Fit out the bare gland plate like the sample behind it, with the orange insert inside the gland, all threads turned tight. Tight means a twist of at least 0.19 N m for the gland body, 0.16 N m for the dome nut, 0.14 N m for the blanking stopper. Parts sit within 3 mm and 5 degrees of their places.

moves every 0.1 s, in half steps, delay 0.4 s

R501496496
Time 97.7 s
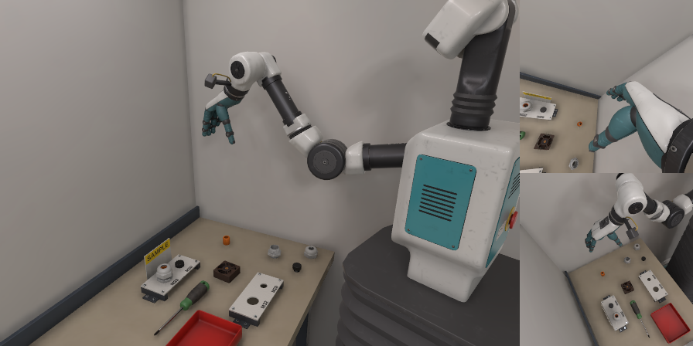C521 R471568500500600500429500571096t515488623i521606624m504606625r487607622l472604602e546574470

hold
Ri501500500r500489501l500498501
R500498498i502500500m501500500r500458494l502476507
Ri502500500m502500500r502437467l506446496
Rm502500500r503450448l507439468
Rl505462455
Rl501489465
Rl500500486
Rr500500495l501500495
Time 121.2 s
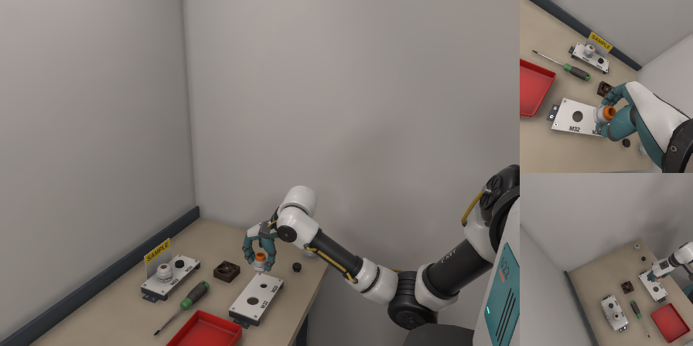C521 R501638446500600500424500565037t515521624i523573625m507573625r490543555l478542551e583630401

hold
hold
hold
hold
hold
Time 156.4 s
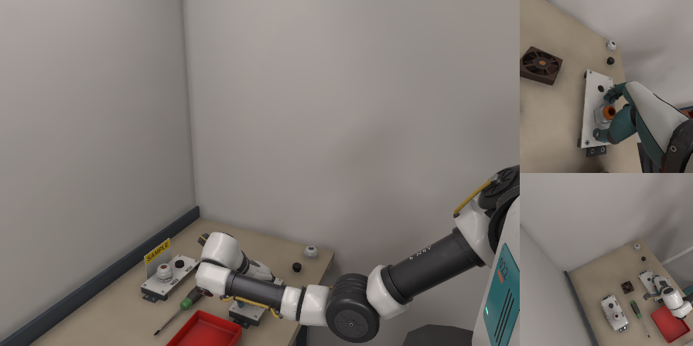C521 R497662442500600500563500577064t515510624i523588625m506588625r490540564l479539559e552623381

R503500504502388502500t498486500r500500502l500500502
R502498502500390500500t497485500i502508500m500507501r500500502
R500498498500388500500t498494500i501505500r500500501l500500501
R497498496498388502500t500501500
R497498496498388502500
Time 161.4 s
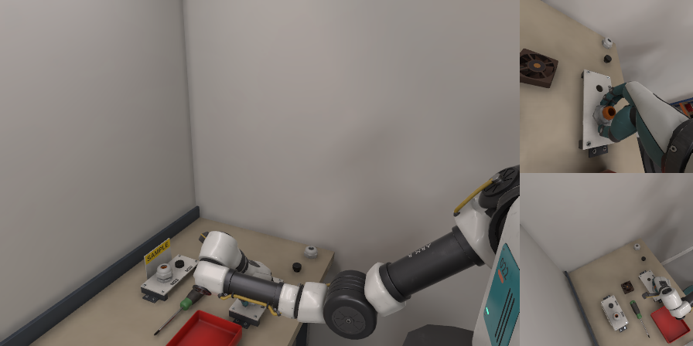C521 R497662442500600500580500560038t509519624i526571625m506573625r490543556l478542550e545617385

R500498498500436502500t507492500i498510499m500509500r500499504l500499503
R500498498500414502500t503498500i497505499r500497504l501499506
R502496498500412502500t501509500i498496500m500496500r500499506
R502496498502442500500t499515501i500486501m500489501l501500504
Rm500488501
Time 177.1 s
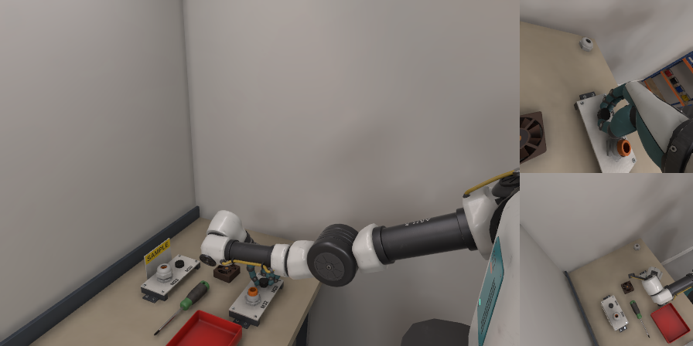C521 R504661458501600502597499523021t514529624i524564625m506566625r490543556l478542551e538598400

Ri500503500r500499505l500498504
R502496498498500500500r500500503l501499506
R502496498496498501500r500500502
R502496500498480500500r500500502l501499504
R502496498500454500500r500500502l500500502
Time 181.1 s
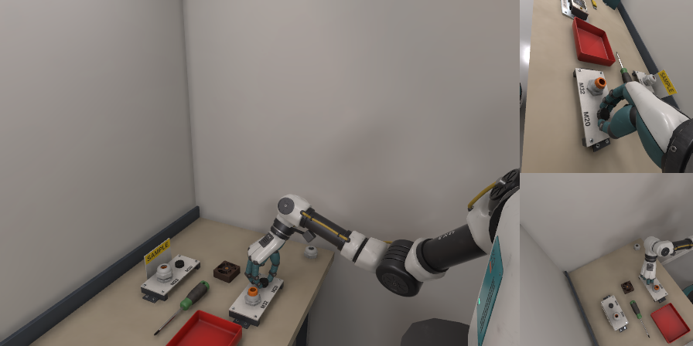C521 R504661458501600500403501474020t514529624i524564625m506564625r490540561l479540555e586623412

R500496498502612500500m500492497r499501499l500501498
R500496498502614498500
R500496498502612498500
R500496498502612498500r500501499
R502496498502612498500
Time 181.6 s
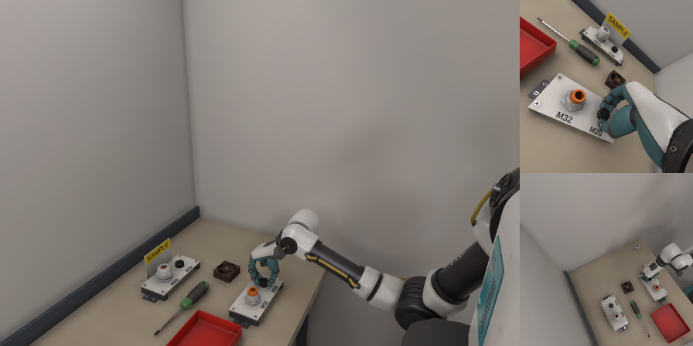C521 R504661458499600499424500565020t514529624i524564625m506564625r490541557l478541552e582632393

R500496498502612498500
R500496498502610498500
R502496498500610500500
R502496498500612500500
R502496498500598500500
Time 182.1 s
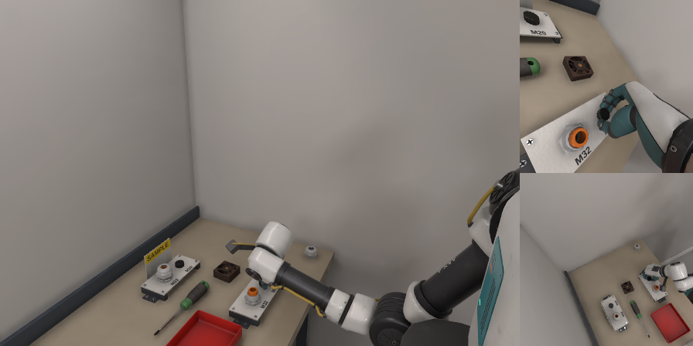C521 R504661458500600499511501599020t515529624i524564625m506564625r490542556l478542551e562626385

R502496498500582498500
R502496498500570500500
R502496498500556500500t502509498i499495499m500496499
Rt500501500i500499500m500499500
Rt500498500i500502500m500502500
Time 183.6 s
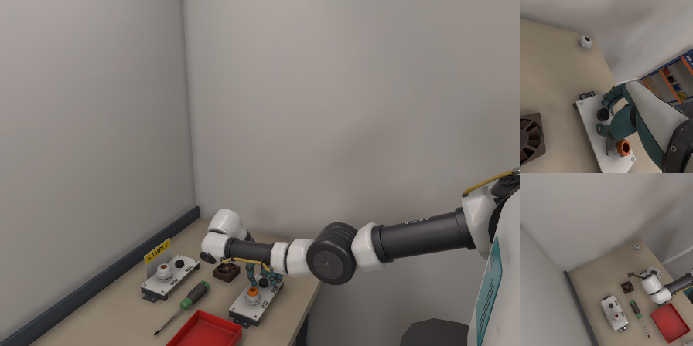C521 R504661458500600499597500524039t514520624i524574625m506574626r490540562l478540556e539599400

R502498498500404500500l501500501
R502498498500392500500
R502496498500388500500
R502494498502388502500l500499501
R502496498502388502500
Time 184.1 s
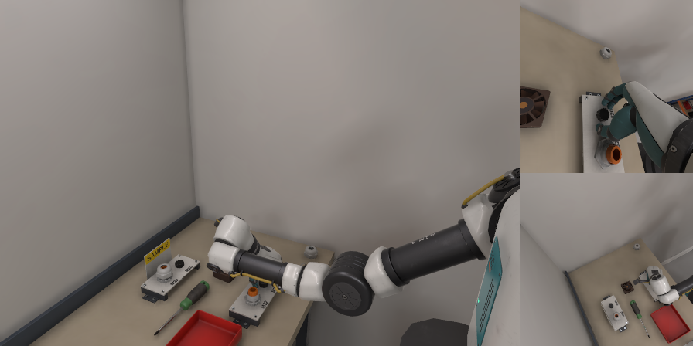C521 R504661458500600499573500568039t514520624i523574625m506574626r490540566l478540558e551618390

R502496498500388500500
R500496498500388500500
R500496498500388500500
R500498498500388502500
R500496498498388502500
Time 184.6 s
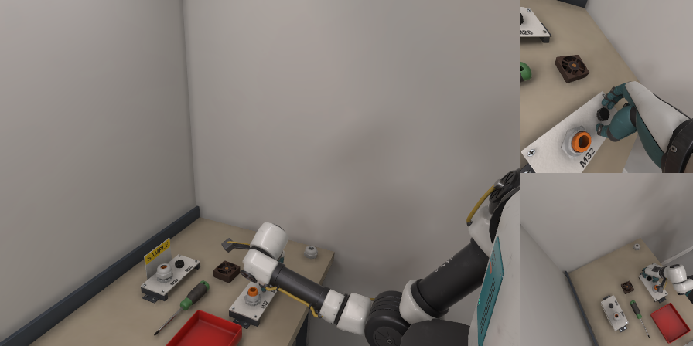C521 R504661458500600500484500599039t514520624i523574625m506574626r490540566l479539560e572631386

R500496498498388500500
R498494498498388500500
R500496498498390500500
R500496500498388500500
R500494500498388500500
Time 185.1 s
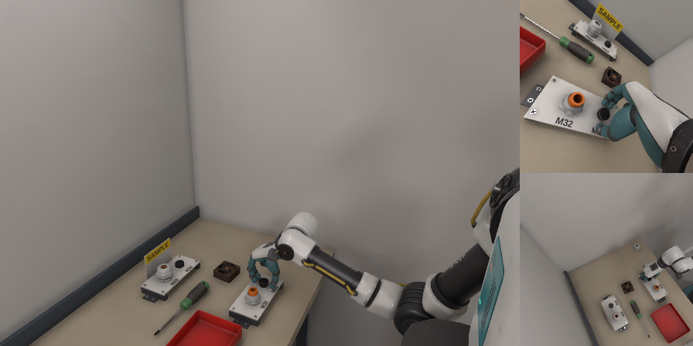C521 R504661458500600501409500542039t514520624i523574625m506574626r490540566l479539560e588629402

R500494498496394501500
R500494498498402500500
R499494496498420500500t501508500i500492500m501491500
R501492496500452500500t501512500i500488500m501488500
R503494495500484500500t500512500i500488500m500487500
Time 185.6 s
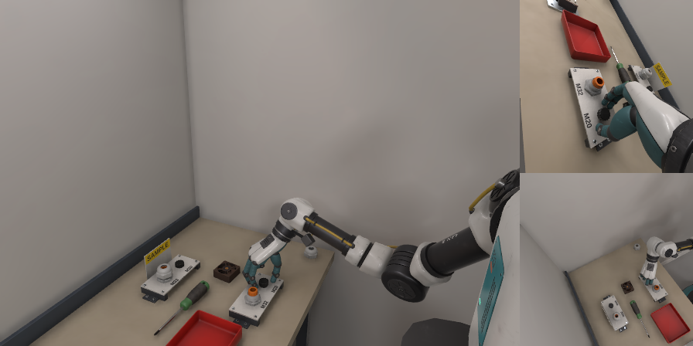C521 R504661458500600501414501449039t514520624i523574625m506574626r490540566l479539560e577616418

R503496495500502500500t500501499i500499499m500499499
Rt501507498i500499499m499499498r500500498l500500498
R502496498500504500500t502514496i499496498m500496497r500500497l501500497
R502496498502516500500t502516495i499494498m500493497
R502496498502548500500t502517495i499492498m500491497r500500497l501501497
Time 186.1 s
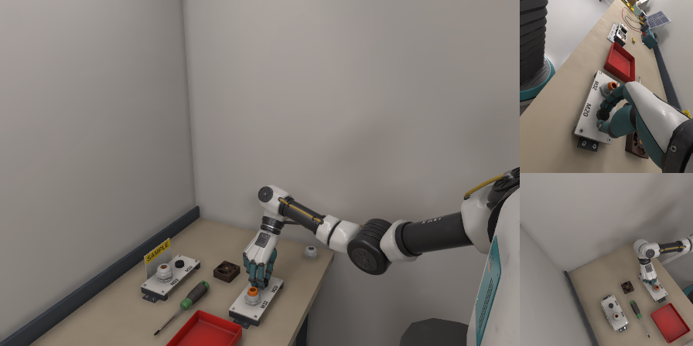C521 R504661458500600500445500416022t515527625i524564626m506564626r490540566l479539560e566608420

R501496496500580500500r500500497
R501496496500598500500i499492498l501500498
R501496496500606500500t503516496r500500497l500500498
R499496496500610500500l500500498
R499496496502612502500
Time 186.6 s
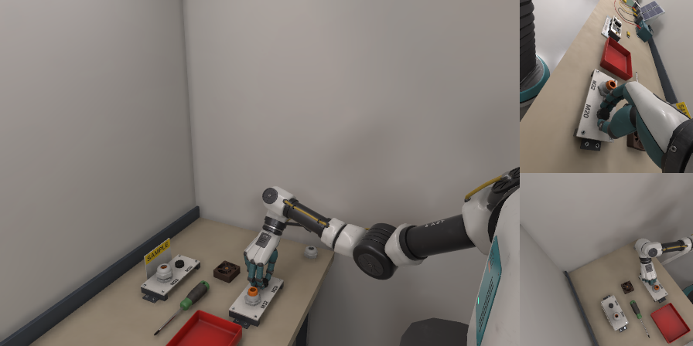C521 R504661458500600500428500431021t515529624i524565625m507565625r490540562l479540556e575615418

R499496496502612502500r500501498l500501498
R500496498502612500500
R500496498500612500500
R500496498502612500500t504516495r499501499l500501499
R500496498502612498500
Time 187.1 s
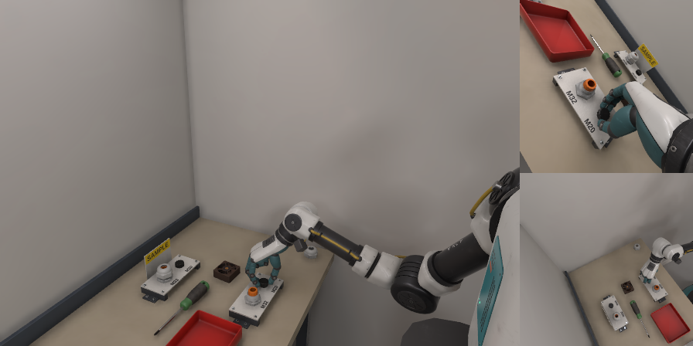C521 R504661458500600500401500517021t514529624i524564625m506565625r490540559l479540553e588629404

R500496498502612498500
R500496498502612498500r500501499
R500496498502614498500
R500496498500612498500
R500496498500612498500
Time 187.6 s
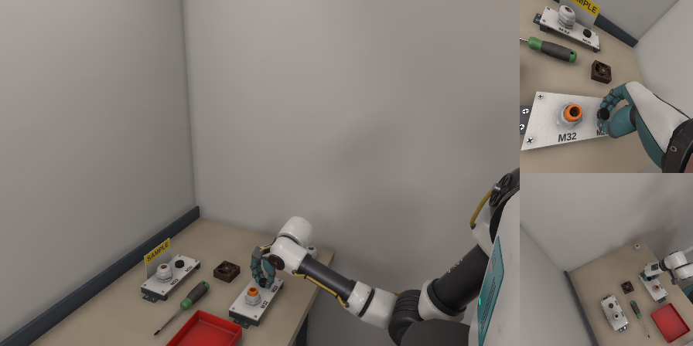C521 R504661458499600499458500591021t515529624i524564625m506565625r490541557l478541551e574632387

R500496498499612496500
R500496498499610496500
R500496498500598498500
R502496498500580498500
R502496498500570498500r500501500
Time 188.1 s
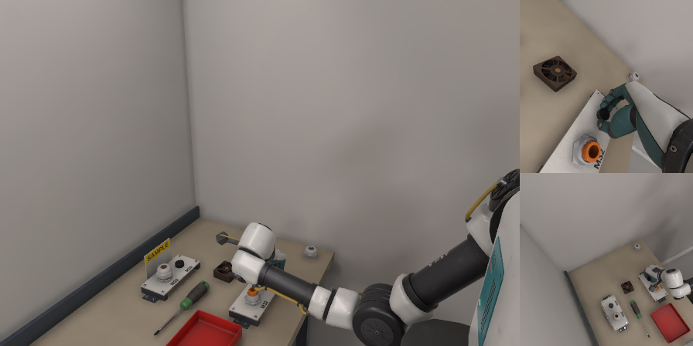C521 R504661458499600500551501586021t515528624i524564625m506564625r490542556l478542551e554620389

R502494498500552498500t502508498i499497499m500496499
Rt500499500i500501500m500501500r500499500
R502494498498504500500t500498500i500502500m500502500r500499500
Rt500496500i500504500m500504500
Rt501493500i500508500m500508500r500499502l500499501
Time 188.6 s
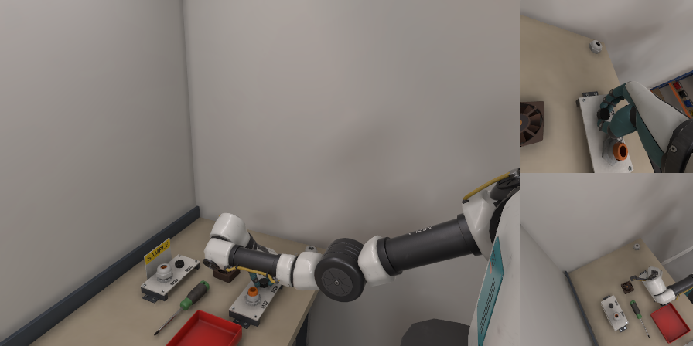C521 R504661458500600501596500528021t514528624i524564625m506564625r490542556l478542551e539600399

R501496496t501493500r500499504l500499503
Rt501496500m500504500l500499503
Rr500499506l501499505
hold
R502496498500482500500r500500504l500500503
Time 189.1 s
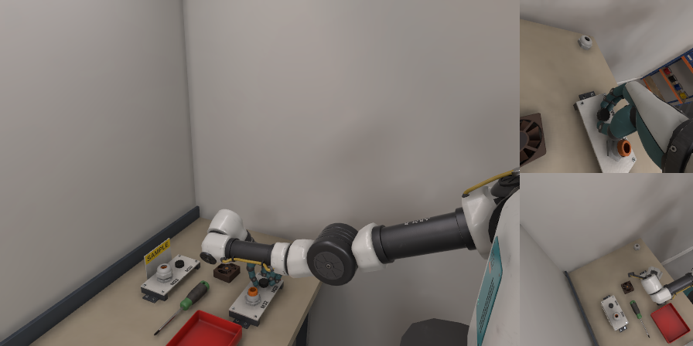C521 R504661458500600500597500523034t514522624i524571625m506571625r490541557l478541552e539599400

R502496498500456500500r500500502l500500502
R503496495502438500500r500500502
R501496496502424500500
R501496496500410500500l500500501
R501498496500396500500
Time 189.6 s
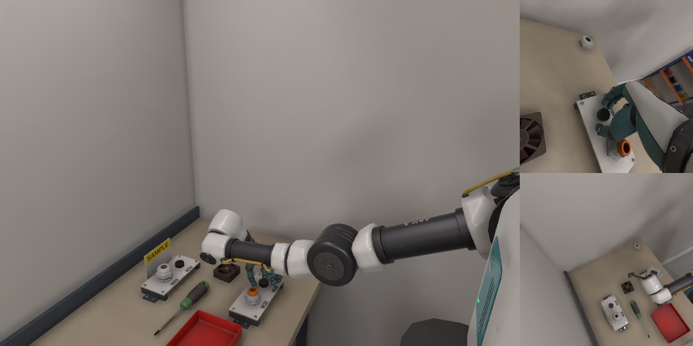C521 R504661458500600500595500531039t515520624i524573625m506574625r490540564l478540558e542604398

R502498498502390500500
R502496498502388500500l501499501
R502494498502390500500
R502496498500390500500
R500496498500390500500
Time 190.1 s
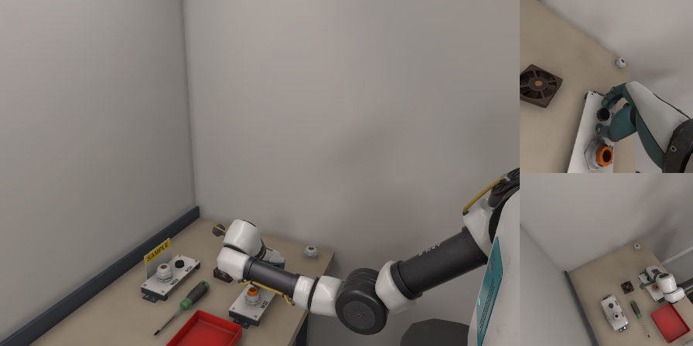C521 R504661458500600499547501588039t515520624i524573625m506574625r490540566l478540559e559624386

R500496500500388500500
R500496498500388502500
R500498498500388502500
R500496498498390500500
R500496498498388500500
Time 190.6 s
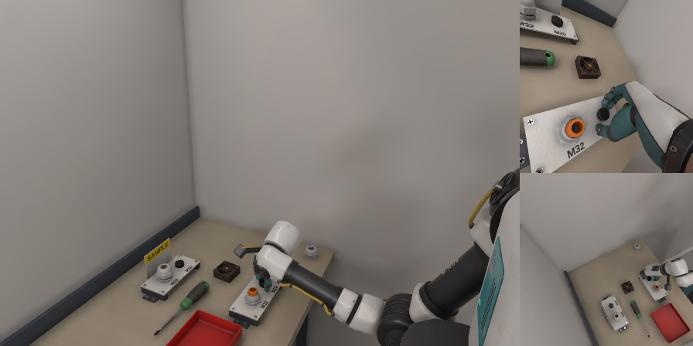C521 R504661458501600500454500589039t515520624i524573625m506574625r490540566l479539560e578632389

R500496498498390500500
R502496498498390500500
R500494500498388500500
R500494500498392500500
R500494498498398500500
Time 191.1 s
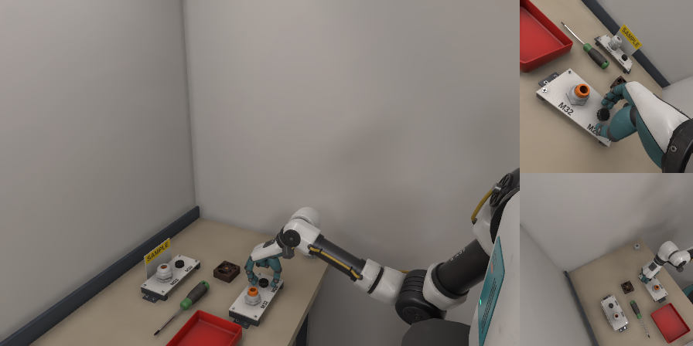C521 R504661458500600501401500511039t515520624i524573625m506574625r490540566l479539560e588626408

R501494496498410500500t500506500i500495500m500494500
R501494496498444500500t500512500i500489500m500488500
R501494496t500511500i500489500m500488500
Rt500509500m500494499
R503496495502504500500t500502499i499500500m500498499
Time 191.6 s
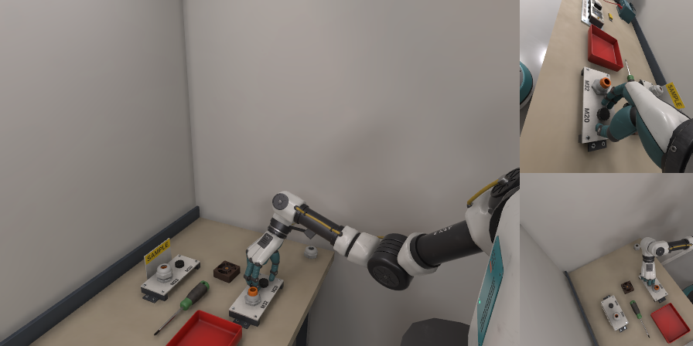C521 R504662458500600500431500428039t515520624i524573625m506573625r490540566l479539560e569611419

R502496498500506500500t501509498i499497499m500496498r500501498l500501498
R502496498500512500500t502515495i499494498m499492497r500500497l500500497
R502496498500540500500t503517494i499492497m499491496r500500497l501500497
R502496498502574500500t503518495i499491498m499489496r500500497l501500497
R502496498500596500500m500490496r500500497
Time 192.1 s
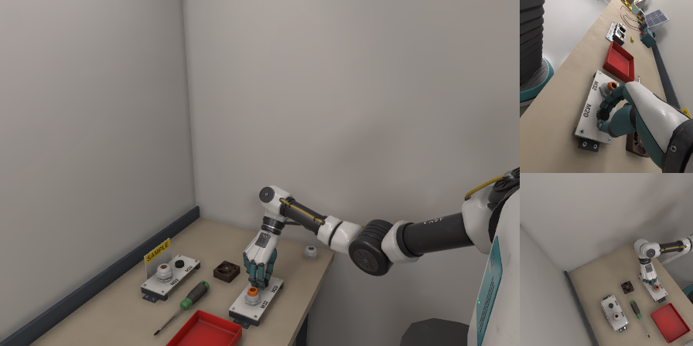C521 R504661458500600500443500418022t514527625i524565626m507564626r490540566l479539560e567609420

R501496496500604500500r500500497l500500498
R501496496500608500500t502517495r500500497l500500498
R501496496500610500500
R501496496502612500500r500501497l500501498
R499496496502612500500
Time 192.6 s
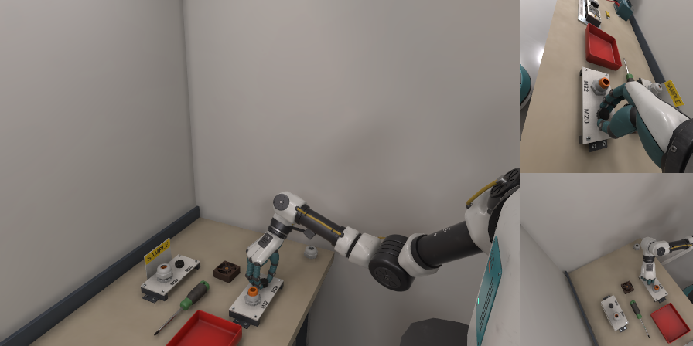C521 R504661458500600500409500458020t515529624i524564626m506563626r490540561l479539555e583621415

R499496496502612500500
R499496496502610500500r499501499l500501499
R499496496502610498500
R499496496502612498500
R499496496502612498500i498491497r500501499l500501499
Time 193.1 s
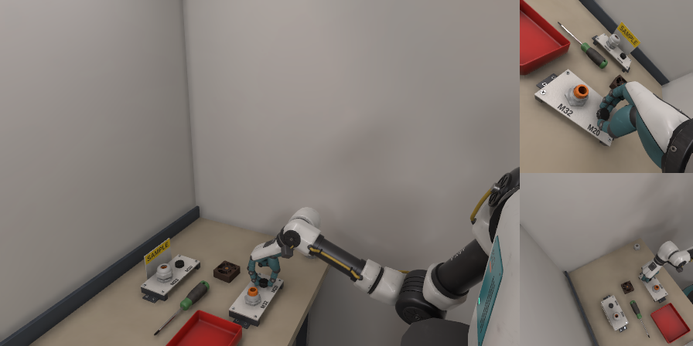C521 R504661458500600499414500551020t514529624i524564626m506564626r491541557l479540553e585632396

R500496498502612498500
R500496498500610498500
R499496496500612498500
R499496496500612498500
R499496496500610498500
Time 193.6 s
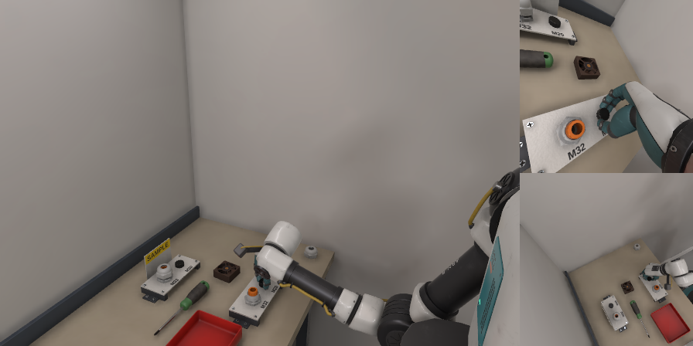C521 R504661458499600500493500600020t515529624i524564626m506563626r490542556l478542551e567629385

R499496496500598498500
R500496498500582498500
R500496498498570498500
R502494498498556498500t502511497i499495498m500494498r500501500
Rt501502500i500499500m500499500r500501500
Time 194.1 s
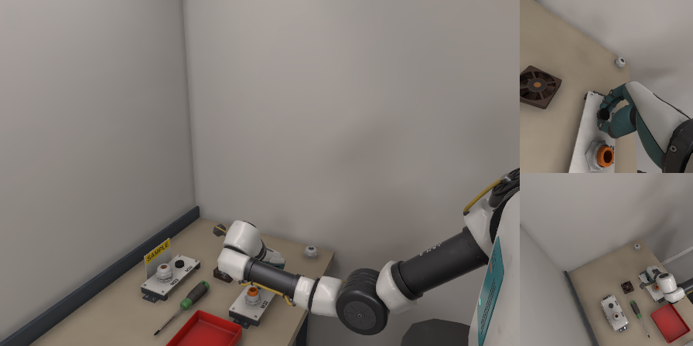C521 R504662458499600501577501563020t514528624i524563625m506563625r490542556l478542551e547612393

Rt500498500i500502500m500502500r500499500
Rt501497500i500504500m500504500r500499500
R501496496t501493500i500508500m500508500r500499501l500499501
Rt501492500i500509500m500509500r500498503l500500503
Rt501495500i500506500m500506500r500499506l501498505
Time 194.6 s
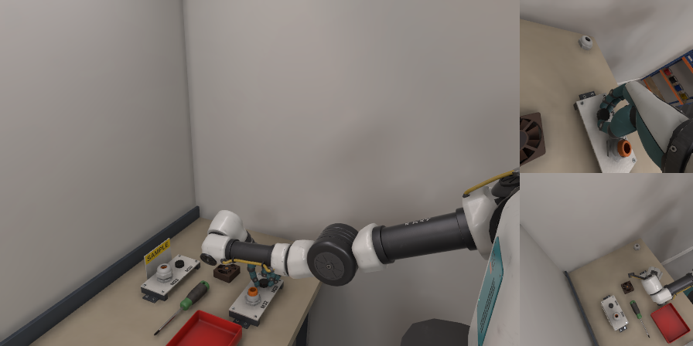C521 R504662458500600500597500523022t513527624i524564625m506564626r490543556l478542551e539599400

Rt501499500l500499503
Rr500500503l501498504
Rr500500502l501499504
R501494496r500500502l501499503
Rr500500502l500500502
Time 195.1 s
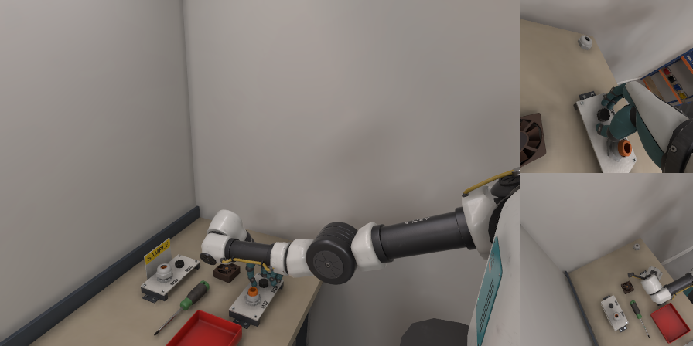C521 R504662458500600500597500523039t515519624i524574625m506574626r490540561l478540555e539598400

R501496496r500500502
Rr500500502
hold
R502496498500498500500
R502496498500478500500
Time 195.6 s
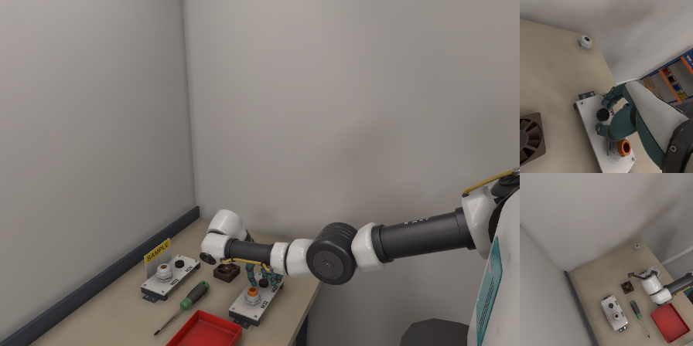C521 R504661458500600500597500523039t515520624i524574625m506574626r490540565l479539559e539599400

R502496498500452500500
R503496495500434500500
R503496495502418502500
R501496496502404502500
R501498496500392500500
R500496498500390500500
